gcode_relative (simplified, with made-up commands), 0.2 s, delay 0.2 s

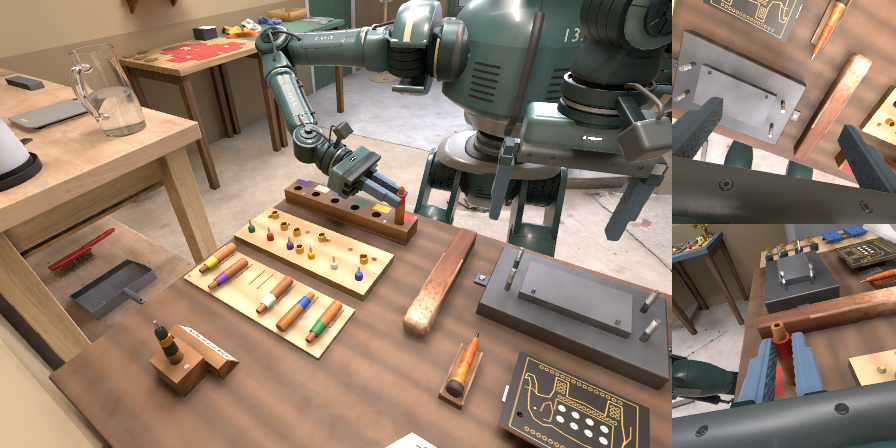R 322 -172 84, 20 93 -29, 98 -21 0, 16. L 478 42 200, 0 0 -100, 0 -100 0, 110. Base. Camera 870 -54 455, -72 -32 -61, -37 93 -5

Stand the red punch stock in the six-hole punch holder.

T1 G91 G1 X-0.1 Y0.1 Z-4.2 A0.0 B0.0 C0.0 S0.3
